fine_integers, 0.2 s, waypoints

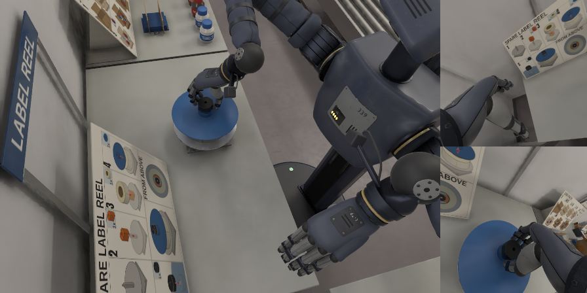R 444 -248 151, 0 0 -100, 72 -69 -1, 46, tips 15 17 124, 21 80 125, 3 78 125, -13 73 122, -28 75 110. L 456 230 284, 0 0 -100, -100 0 0, 96, tips 15 12 123, 21 -106 124, 4 -106 125, -13 -107 122, -28 -104 102. Base. Camera 702 268 833, -28 -45 -85, -89 45 6
44384,-24839,15109,-28876,-12266,48,4639,1492,1736,12434,2089,7992,12546,335,7759,12533,-1278,7302,12178,-2787,7548,10952,45576,23017,28439,22221,-22200,13,9600,1503,1197,12309,2111,-10565,12424,401,-10618,12530,-1255,-10691,12154,-2815,-10437,10222,0,0,0

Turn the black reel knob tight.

44416,-24772,15114,-28887,-12276,65,5280,1475,1265,12430,2090,8045,12545,331,7971,12533,-1277,8124,12177,-2786,8270,10951,45610,23070,28408,22218,-22194,18,9600,1500,1196,12309,2112,-10563,12425,401,-10617,12531,-1257,-10692,12153,-2816,-10435,10223,21,4,-1
